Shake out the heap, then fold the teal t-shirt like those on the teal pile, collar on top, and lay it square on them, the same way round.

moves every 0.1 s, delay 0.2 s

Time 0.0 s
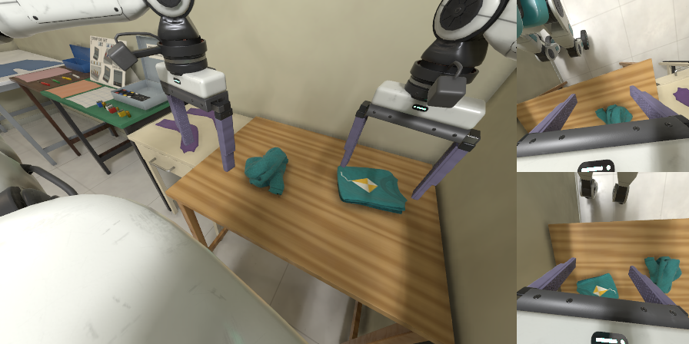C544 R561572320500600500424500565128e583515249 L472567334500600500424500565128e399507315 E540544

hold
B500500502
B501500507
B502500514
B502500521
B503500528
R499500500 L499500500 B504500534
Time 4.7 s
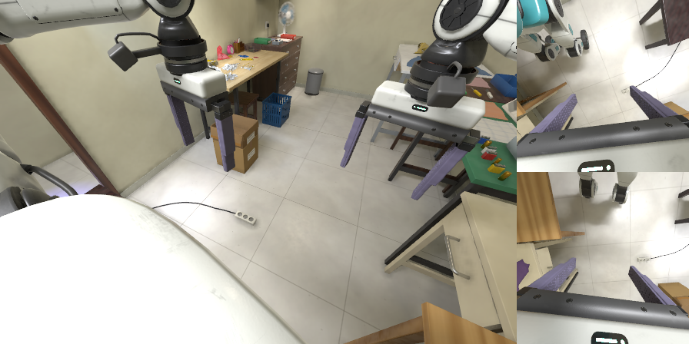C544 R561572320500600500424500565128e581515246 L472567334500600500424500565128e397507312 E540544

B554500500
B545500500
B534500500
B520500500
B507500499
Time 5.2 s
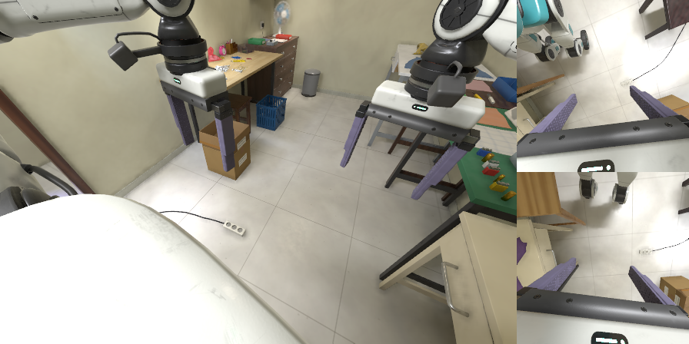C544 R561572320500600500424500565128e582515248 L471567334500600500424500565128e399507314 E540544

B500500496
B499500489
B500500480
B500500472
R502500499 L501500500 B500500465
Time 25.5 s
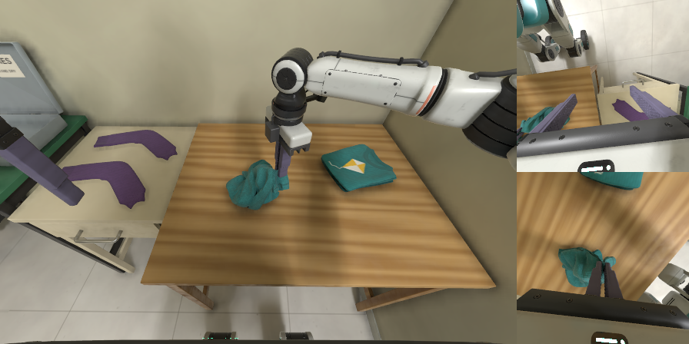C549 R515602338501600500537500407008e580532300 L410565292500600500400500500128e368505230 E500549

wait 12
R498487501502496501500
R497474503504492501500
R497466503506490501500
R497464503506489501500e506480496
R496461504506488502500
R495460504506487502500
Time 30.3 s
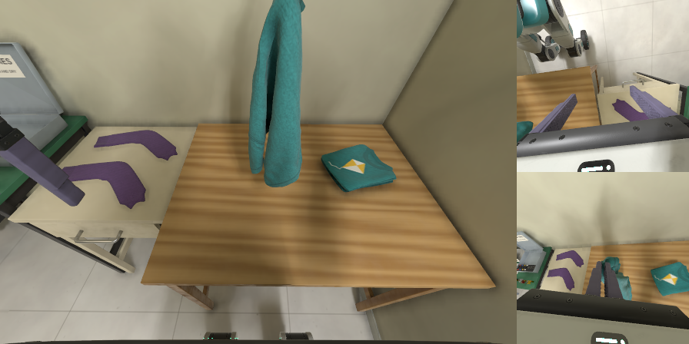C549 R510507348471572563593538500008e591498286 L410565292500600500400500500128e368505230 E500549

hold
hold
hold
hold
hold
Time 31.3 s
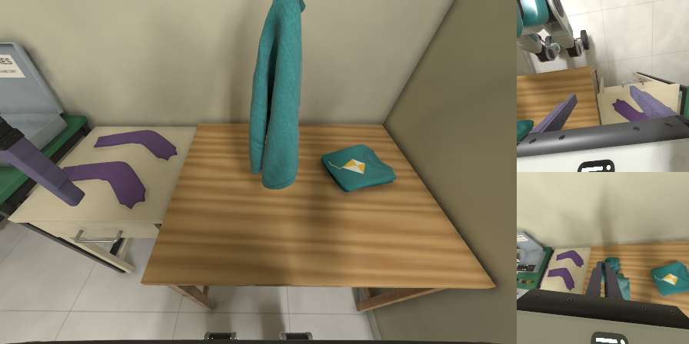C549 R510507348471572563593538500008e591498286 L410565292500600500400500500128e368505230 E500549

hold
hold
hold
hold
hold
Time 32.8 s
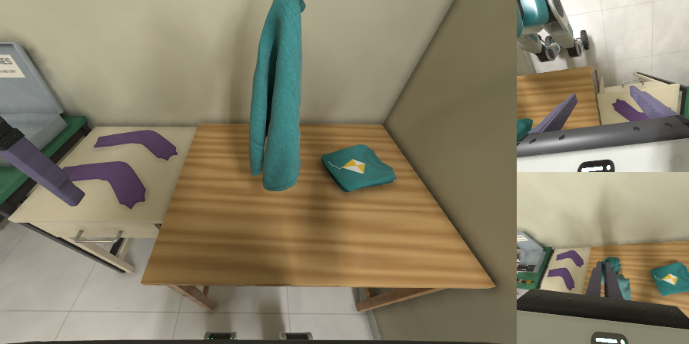C549 R510507348471572563593538500008e591498286 L410565292500600500400500500128e368505230 E500549

hold
hold
hold
hold
hold
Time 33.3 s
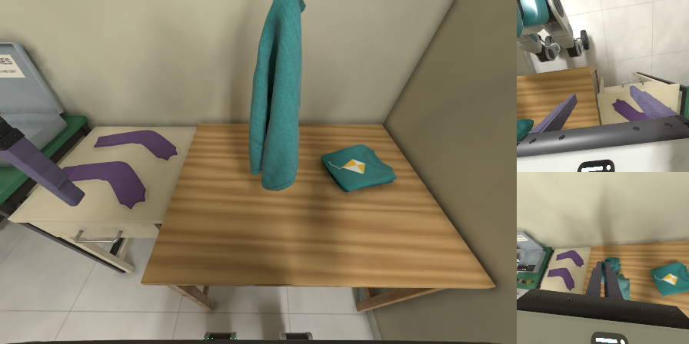C549 R510507348471572563593538500008e591498286 L410565292500600500400500500128e368505230 E500549

hold
hold
L507501505503504498497
L514501510506507496500
L517501513507509495493
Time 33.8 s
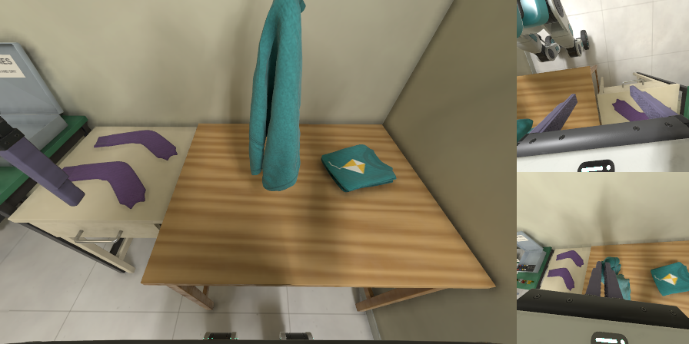C549 R510507348471572563593538500008e591498286 L411565293501600502400501502128e368506230 E500549

L519502514507510494492
L521502515508511494500
L522502516509511494495
L522501516509512493500
L523501517509512492495
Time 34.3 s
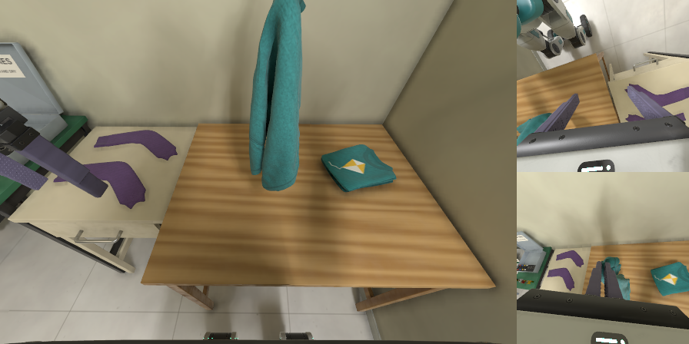C549 R510507348471572563593538500008e591498286 L423566302514598516404510524112e367508232 E500549

L525501518510512492500
L526501517510513493495
L526501517510513493500
L526501518511513492494
L526501518511514492500
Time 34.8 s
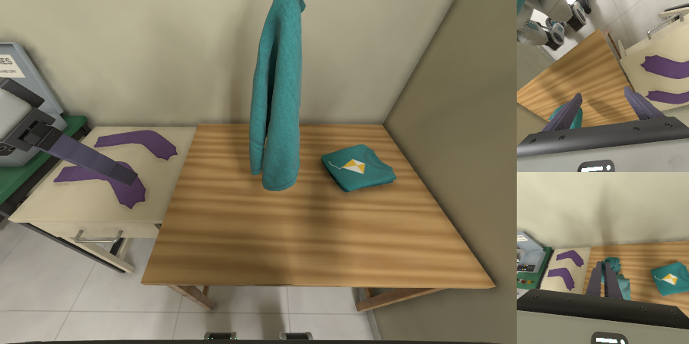C549 R510507348471572563593538500008e591498286 L435567310531592526413516547102e367510235 E500549

L527501517511514492495
L527500517510513492500
L526500517510513492495
L525500516511513492500
L525500516511513492495
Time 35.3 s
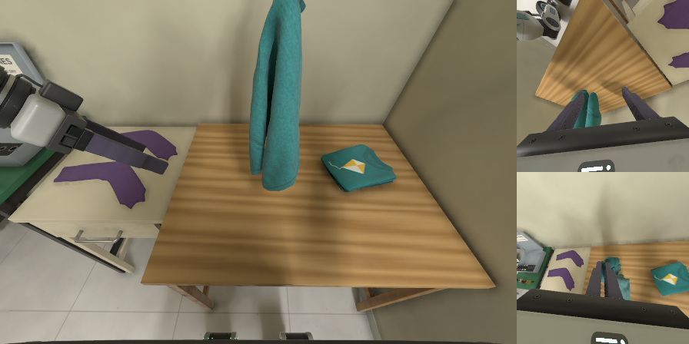C549 R510507348471572563593538500008e591498286 L451567320553579532433515572086e367511240 E500549

L525500515510513492500
L524500515509512492496
L522500514509511493500
L521500513509511493496
L521500512509511494500
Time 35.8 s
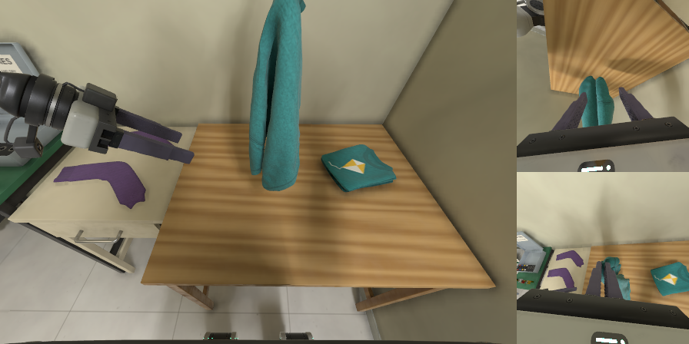C549 R510507348471572563593538500008e591498286 L463568328569566531451510587077e369513250 E500549

L520500511508510494497
L518500510507510494500
L515500509507508495500
L509500505505505497500
hold
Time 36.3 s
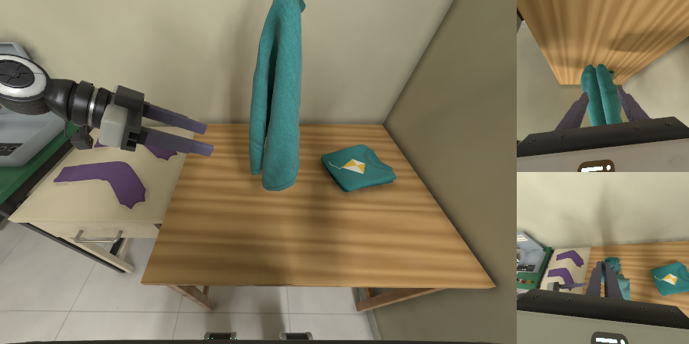C549 R510507348471572563593538500008e591498286 L474568334580554525469501595070e372518260 E500549

hold
hold
R500500497500497501500e505499497 L499500499500501500500
R499500494501494501500 L499499499500503500500
R499499493501493501500 L500499499500504499500
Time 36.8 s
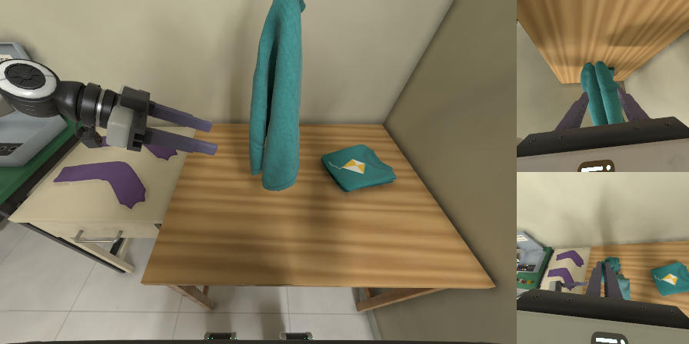C549 R510507347469572562592538501008e592498285 L474568334582552525471500596070e372519260 E500549

R499500493500492501500 L500499498500505499500
R499501492500491501500 L499500498499505499500
R499501491501491501500 L499499499500505499497
R499500491501491501500 L500499498500506499500
R499500491501490501500 L500499498500506500500
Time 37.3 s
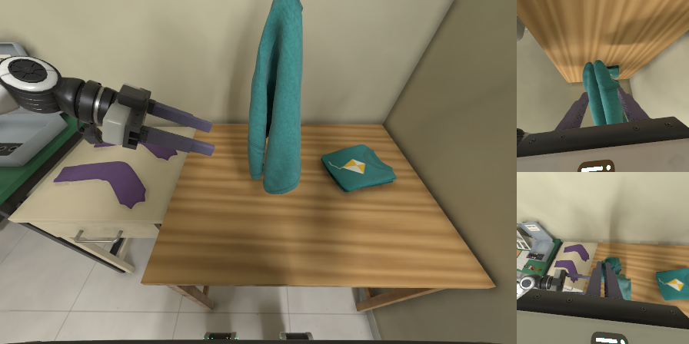C549 R510508343459570558590540516008e597502285 L474567333584551517480500598070e373521262 E500549

R499501490500490501500 L499499498500506500500e504497506
R500501490500490502500 L499499498500506499500
R499500489501489502500 L499499498500506499500
R499501489501489501500 L499500498500506499500
R499501489501489501500 L499499498500506499500
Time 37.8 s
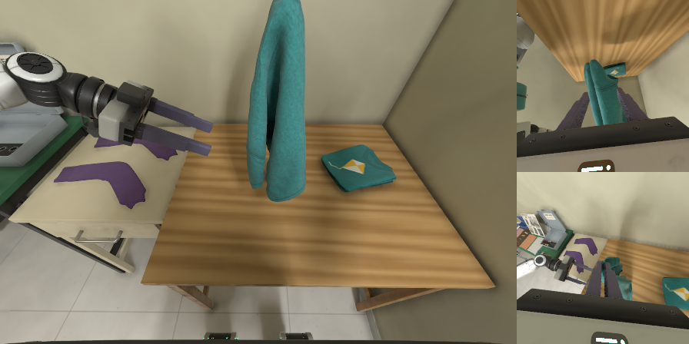C549 R509508337447568550585542533008e602507284 L473567332586550507491501600067e374521265 E500549

R499501489501489501500 L499499498500506499497
R499500489500489502500 L499498498500506500500
R499500489500488502500 L499498497500506501500
R499500489501489501500
R499500489501490501500 L500499499
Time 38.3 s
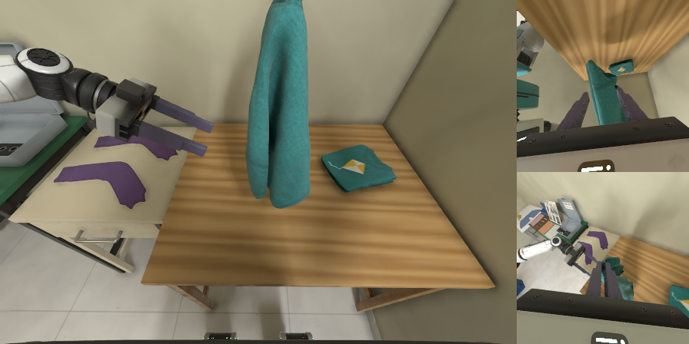C549 R509508331435566538574543551008e605512284 L473566331587549497503501600067e377520269 E500549

R500501493
R500500498500498500500
R500500500500499500500
hold
R500500500
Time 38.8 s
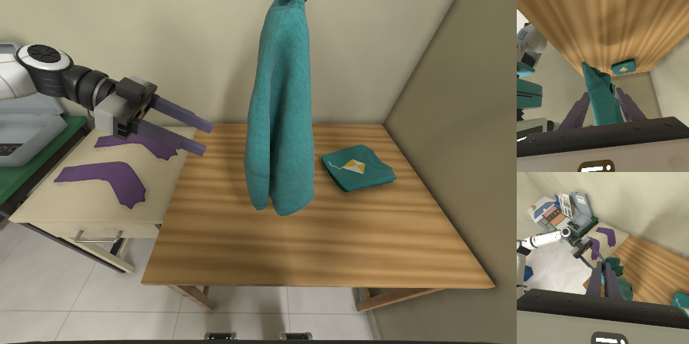C549 R508509328432565533569543558007e606515284 L473566331587550497504501600064e377520269 E500549

hold
hold
hold
hold
hold
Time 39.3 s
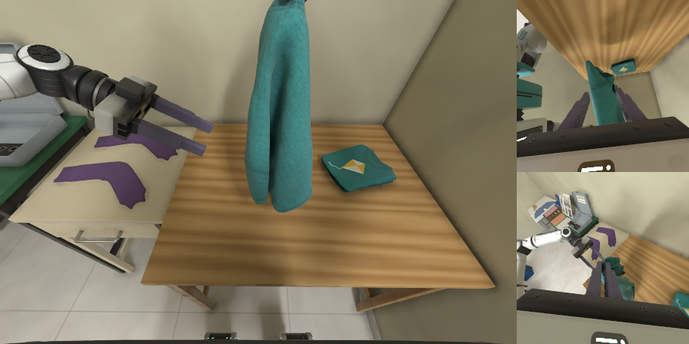C549 R508509328431565532569543558007e606515284 L473566331587550497504501600064e377520269 E500549

hold
hold
hold
hold
hold
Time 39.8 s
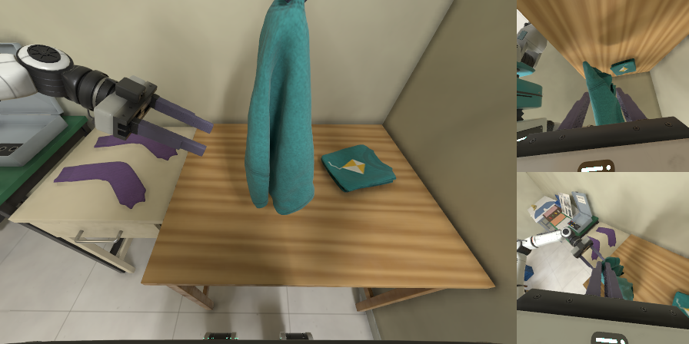C549 R508509328432565532569543558007e606515284 L473566331587550497504501600064e377520269 E500549

hold
hold
hold
hold
hold
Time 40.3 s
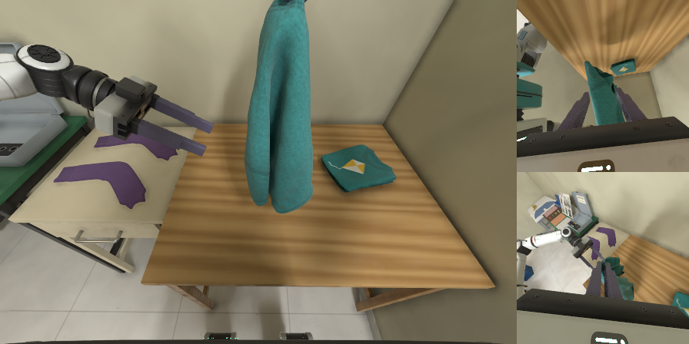C549 R508509328432565532569543558007e606515284 L473566331587550497504501600064e377520269 E500549

hold
hold
hold
hold
hold
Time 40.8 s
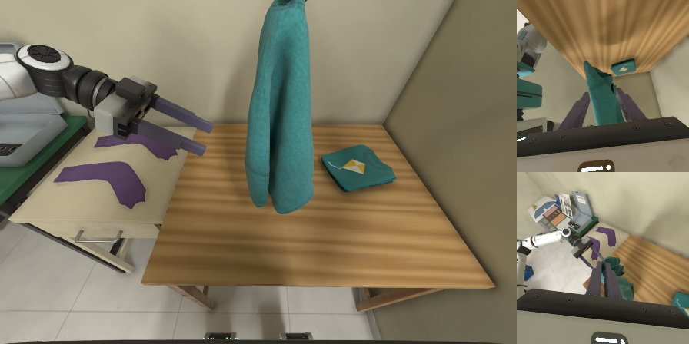C549 R508509328432565532569543558007e606515284 L473566331587550497504501600064e377520269 E500549

R500500497501497500500
R500500494501495501500
R500500493500493501500e503502498
R500499492500492501500
R500499492501492501500
R500500491501492501500
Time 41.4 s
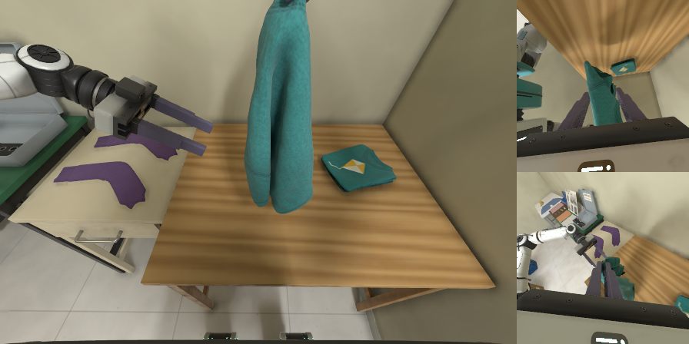C549 R508508325427564525561543566007e607516284 L473566331587550497504501600064e377520269 E500549

R500499491500491501500
R500499491500491501500
R500500492501492501500
R500500492501492501500
R500500492500493500500
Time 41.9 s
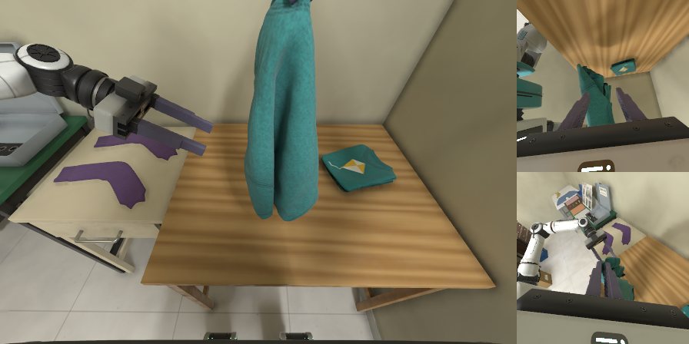C549 R508508321423562516550543575007e607519284 L473566331587550497504501600064e377520269 E500549

R500500493500494500500
hold
hold
hold
hold
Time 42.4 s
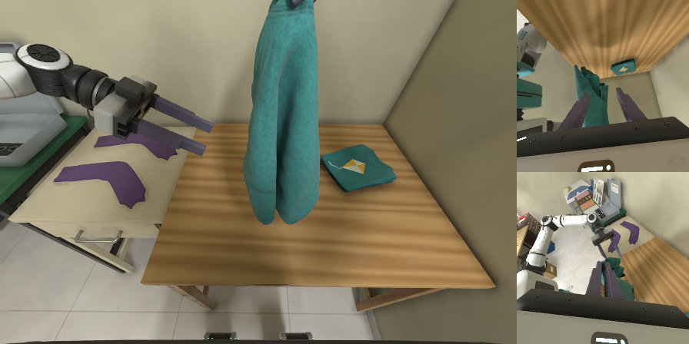C549 R508508318422562509544543579007e606520285 L473566331587550497504501600064e377520269 E500549

L499500500e500497499
L496499500502500500500e499498498
L491498500503500500500e497498495
L486497500504500501500
L482495501506500502500
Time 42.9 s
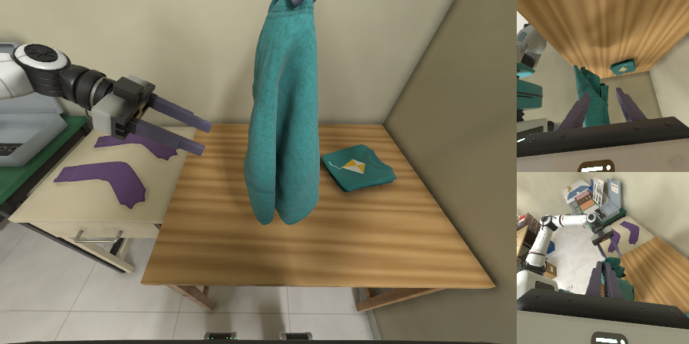C549 R508508318422562509544543579007e606520285 L470565331587550498504498600064e376519267 E500549

L478494500507499502500
L474494499508499501500e489500480
L471493498510500502500e488500477
L469492497511500502500e488501475
L467492495512500502500
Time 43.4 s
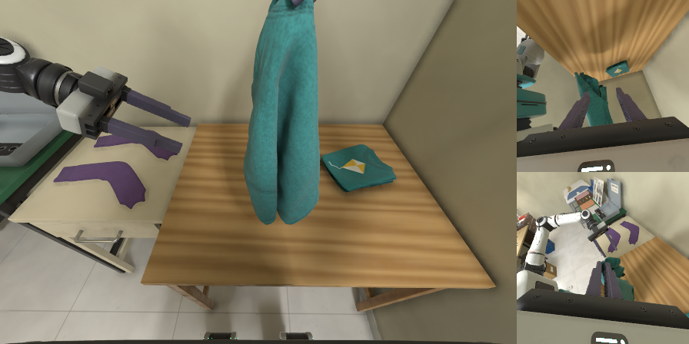C549 R508508318422562509544543579007e606520285 L457562330585552507503482598064e371519258 E500549

L465492493513500502500
L465493491514500502500e488512468
L467494489514500502500e489516466
L469495488515501501500e491522467
L471498487516502501500
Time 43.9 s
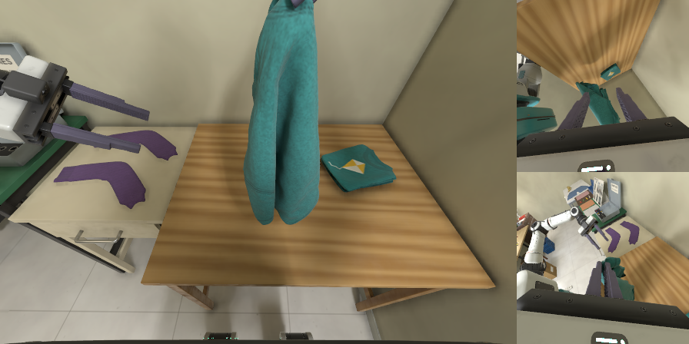C549 R508508318422562509544543579007e606520285 L440558326583552520503460591064e364525240 E500549

L476500485516503500500
Re500500500 L482501485517503499500e499538473
L488502487518504499500e502542476
L494505489517504498500e506546484
L496508493512503495500e510548492
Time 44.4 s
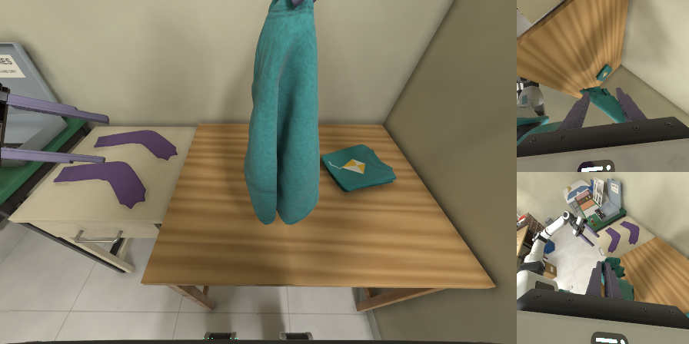C549 R508508318422562509544543579007e606520285 L428558319585543532507432573064e362545225 E500549

L498510499504502491500e512544502
L499514505496502488500e512536512
L501517509491502487500e512530518
L506517511488503487500e512526522
L512517511486505487500e513523526
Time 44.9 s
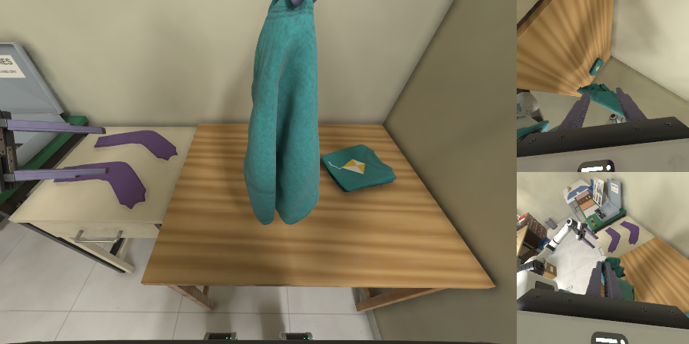C549 R508508318422562509544543579007e606520285 L427565320593524529496431572064e368567227 E500549

L518516511486507488500e515521530
R500500500500499501500 L524514511487509489500
L529511510488510491500
R500500500 L532509509488512493500e517509536
L534507508489513496500e517503538
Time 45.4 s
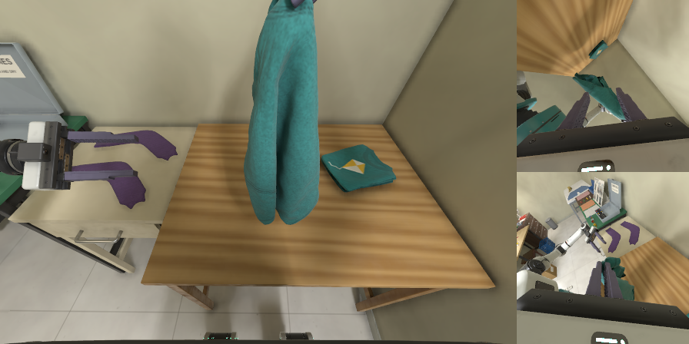C549 R508508318422562509543543579007e607520285 L438572325599510511496450586064e377578244 E500549

L535505507490513498500e518500538
L536503505490514500500e519496538
L535502503491514502500e518492537
L532500502492513504500e518489535
L529499501493513505500e518486533
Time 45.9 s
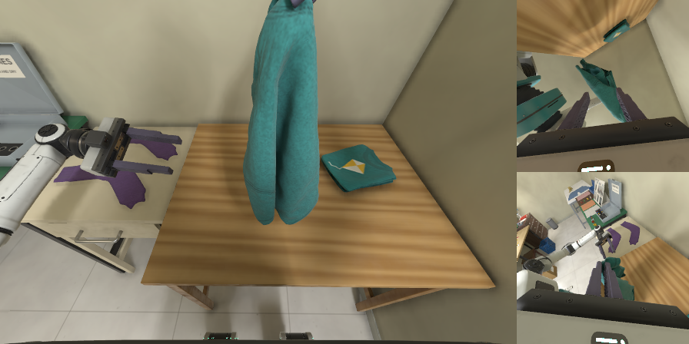C549 R508508318422562509543543579007e606520285 L457575328598506483518467593064e387577265 E500549

L527499501494512507500e518484531
L524498500495511508500e517483528
L520498500496510509500e516481525
L517497500496509509500e515480523
L514497500497508509500e514480520
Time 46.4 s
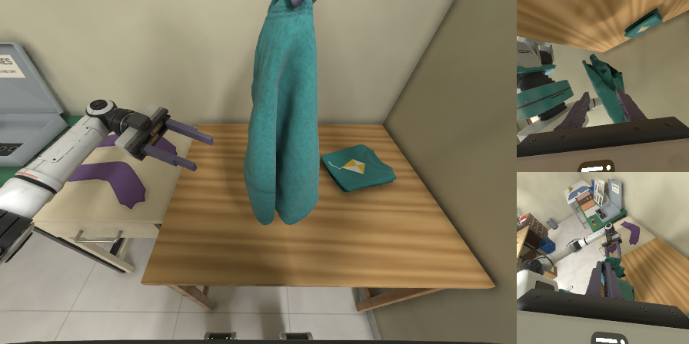C549 R508508318422562509543543579007e606520285 L471574328590515460542482589064e397568282 E500549

L512497500498507509500e513481517
L509497500498506509500e511481513
L507497500498505508500e511483512
L505497501499504507500e510485510
L503498501500503506500e507488507
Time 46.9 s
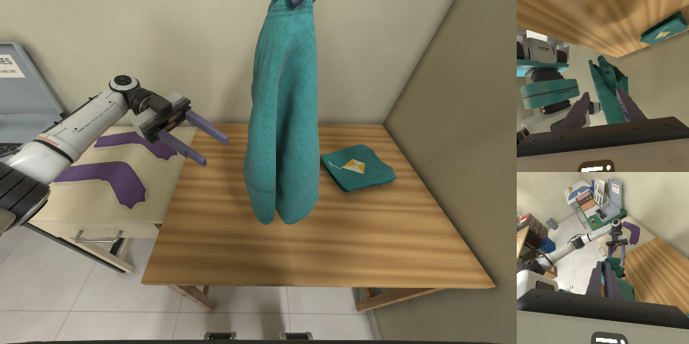C549 R508508318422562509543543579007e606520285 L477572328581527447556494583064e405558291 E500549

L502498501500502505500
L502498501500501504500
hold
L500500500500500501500
L500500500
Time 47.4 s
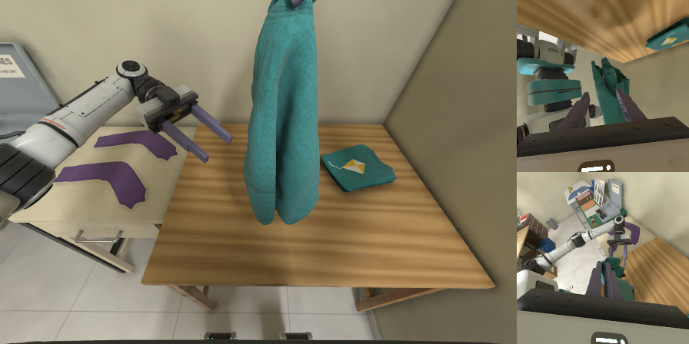C549 R508508318422562509543543579007e606520285 L478571329576533445559500581064e408554294 E500549

hold
hold
L505502496500500500493
L511505492500501500490
L514507490e497505497
L516507490e497505497
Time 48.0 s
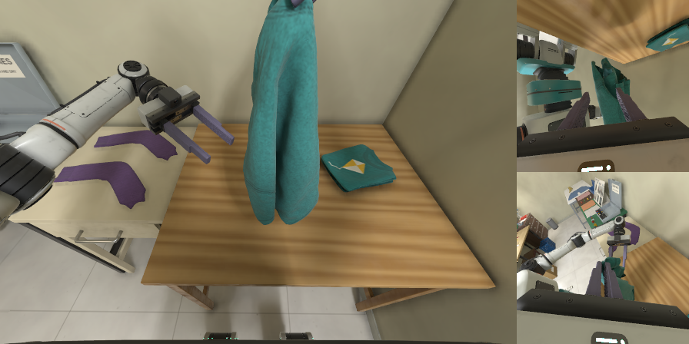C549 R508508318422562509543543579007e606520285 L482573327576533444559500580064e407555293 E500549

L516507489e496506496
L516508488500500500497
L516508488
L516507488
L515506489
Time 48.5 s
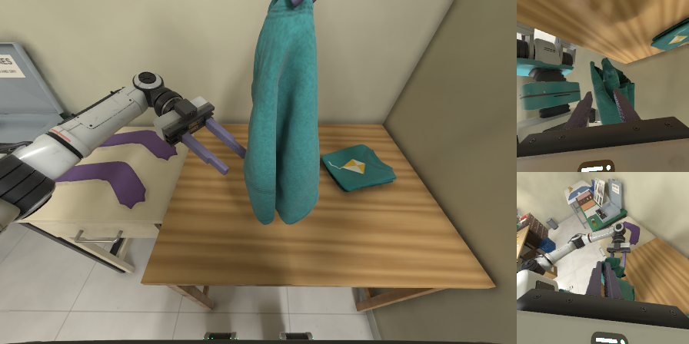C549 R508508318422562509543544579007e606520285 L489576321576533444559500580051e406558291 E500549

L512505491
L507503495
L502501499
hold
hold
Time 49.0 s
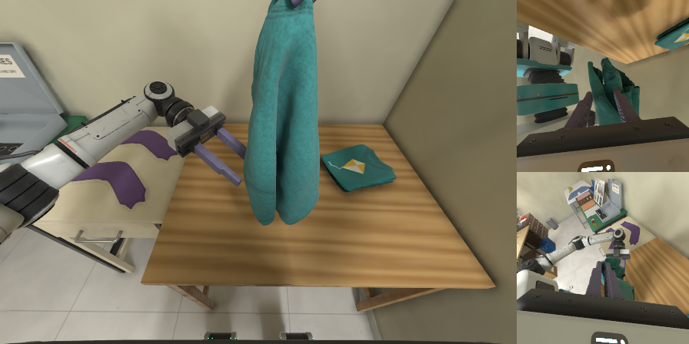C549 R508508318422562509543544579007e606520285 L495579317576533444559500580051e406561290 E500549

hold
hold
hold
hold
hold
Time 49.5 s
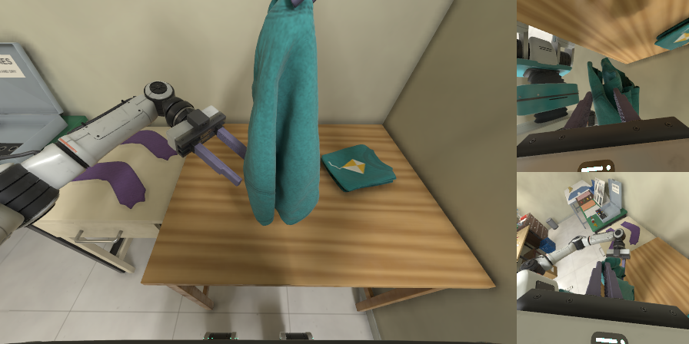C549 R508508318422562509543543579007e606520285 L495578317576533444559500580051e406561290 E500549

hold
hold
L503502496
L505503493
L504502494
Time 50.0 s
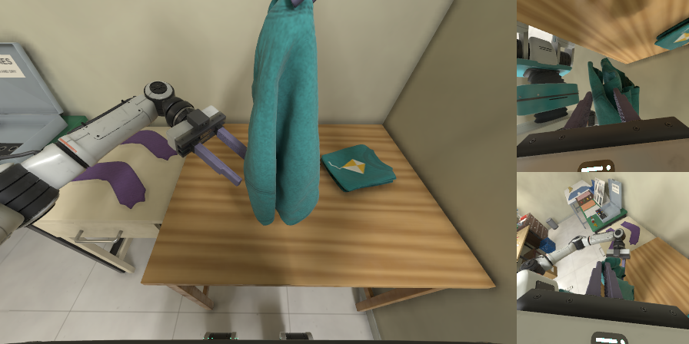C549 R508508318422562509543544579007e606520285 L495579317576533444559500580051e405561290 E500549

hold
hold
L499500501500500500484
hold
L500500500
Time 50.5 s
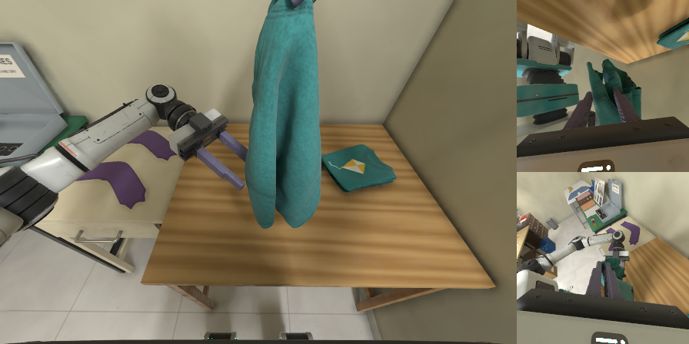C549 R508508318422562509543544579007e606520285 L496579315576533444559500580051e405562290 E500549

hold
hold
hold
L500500500500500500490
L500500500500500500490
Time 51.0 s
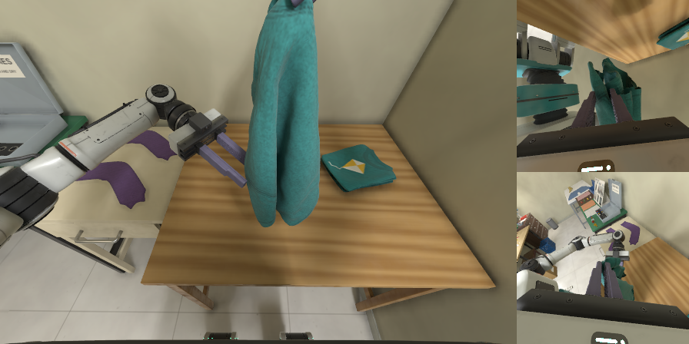C549 R508508318422562509543543579007e606520285 L496579315576533444559500580026e405562290 E500549

L500500500500500500495
hold
hold
hold
L500500500500500500490
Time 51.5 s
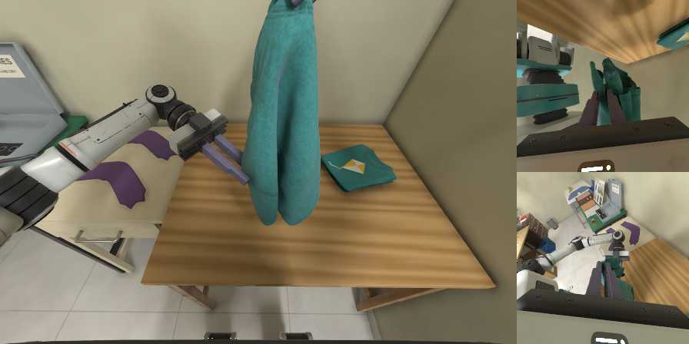C549 R508508318422562509543543579007e606520285 L496579315576533444559500580020e405562290 E500549

L500500500500500500490
L500500500500500500495
L500500500500500500495
hold
hold
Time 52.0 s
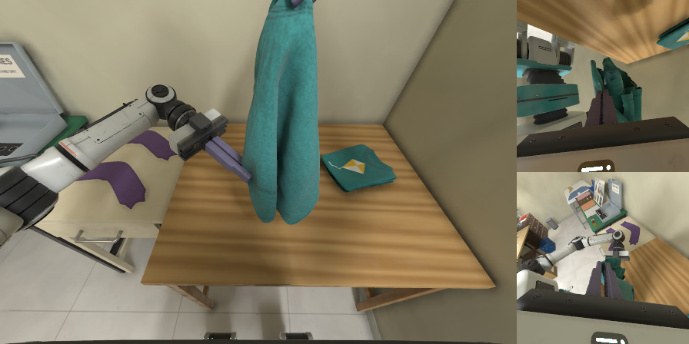C549 R508508318422562509543543579007e606520285 L496579315576533444559500580003e405562290 E500549

hold
hold
hold
hold
hold
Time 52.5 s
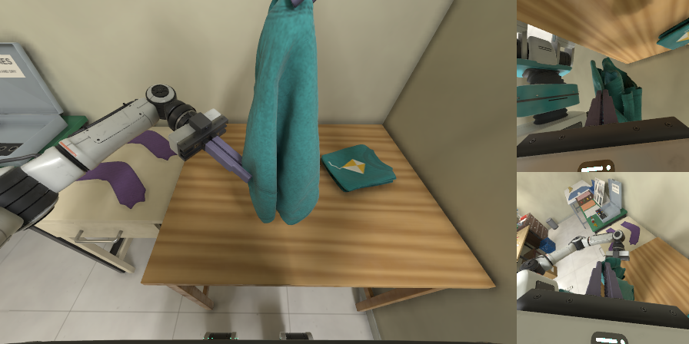C549 R508508318422562509543543579007e606520285 L496579315576533444559500580003e405562290 E500549

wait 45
R502500503500501499500 L497495501500497502500
R504500505501502498500 L493490501501493504500
R504501506501502498500 L490487502502491506500
R504501507501501498500 L490487502502491506500
R505501508501501498500 L490487502502491506500e479484491
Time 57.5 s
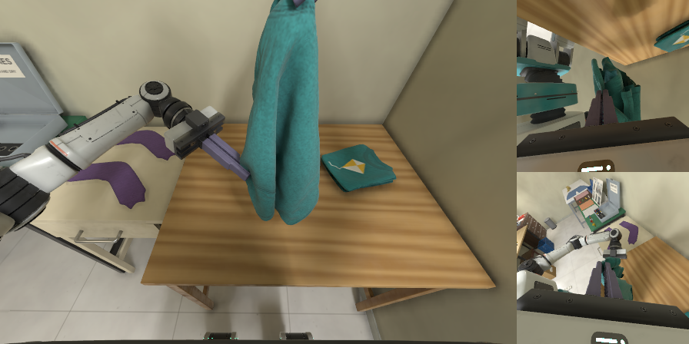C549 R509508320423563511545542579007e606519285 L494577316578537450554501584003e399559287 E500549

R505501509501502498500 L490486502501491507500
R505502509501503498500 L489484502501491507500
R506502509501503498500 L489484502502490507500
R506502510501502497500 L489484502502489508500
R506502510501502497500 L489484502502489508500
